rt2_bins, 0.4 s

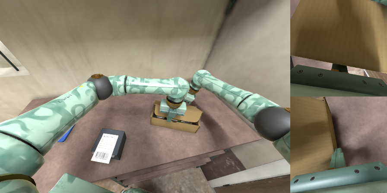R 612 -67 917, -3 34 -94, 100 9 0, 0. L 460 -22 941, -2 -1 -100, 5 -100 1, 0. Base. Head 15 43. Camera 147 22 1378, 70 20 -68, 27 -96 0

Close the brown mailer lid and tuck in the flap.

0 128 128 128 128 128 128 255 130 128 125 128 128 128 255 128 128 128 128 128
